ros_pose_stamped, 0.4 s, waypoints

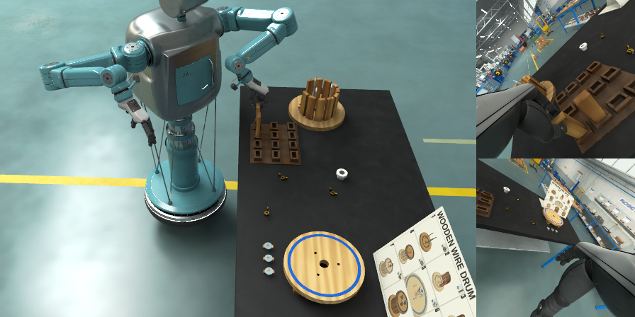R 358 -419 1103, 0 0 -100, 100 0 0, 96, tips 15 -12 123, 21 106 124, 4 106 125. L 413 120 979, 0 0 -100, -71 -71 0, 3, tips 15 -33 124, 16 -58 125, 6 -43 72. Base. Camera 1451 -1032 2157, -51 51 -69, 69 72 2
right_pose: {position: {x: 0.3584, y: -0.4186, z: 1.1031}, orientation: {x: -0.707, y: -0.707, z: 0.000, w: 0.000}}
right_gripper: {position: 0.0960}
right_thumb: {thumb_x: 0.0150, thumb_y: -0.0119, thumb_z: 0.1231}
right_index: {index_x: 0.0212, index_y: 0.1056, index_z: 0.1242}
right_middle: {middle_x: 0.0041, middle_y: 0.1062, middle_z: 0.1253}
left_pose: {position: {x: 0.4135, y: 0.1200, z: 0.9788}, orientation: {x: 0.924, y: -0.382, z: 0.002, w: 0.001}}
left_gripper: {position: 0.0030}
left_thumb: {thumb_x: 0.0153, thumb_y: -0.0325, thumb_z: 0.1240}
left_index: {index_x: 0.0158, index_y: -0.0578, index_z: 0.1251}
left_middle: {middle_x: 0.0064, middle_y: -0.0432, middle_z: 0.0723}
base: {forward: 0.0000, left: 0.0000, turn_left: 0.000}

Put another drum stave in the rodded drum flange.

right_pose: {position: {x: 0.3582, y: -0.4186, z: 1.1030}, orientation: {x: -0.707, y: -0.707, z: 0.000, w: 0.000}}
left_pose: {position: {x: 0.4140, y: 0.1276, z: 1.0059}, orientation: {x: 0.924, y: -0.382, z: 0.002, w: 0.001}}
left_gripper: {position: 0.0000}
left_thumb: {thumb_x: 0.0162, thumb_y: -0.0467, thumb_z: 0.1200}
left_index: {index_x: 0.0179, index_y: -0.0454, index_z: 0.1209}
left_middle: {middle_x: 0.0064, middle_y: -0.0432, middle_z: 0.0685}
base: {forward: 0.0002, left: -0.0001, turn_left: 0.000}
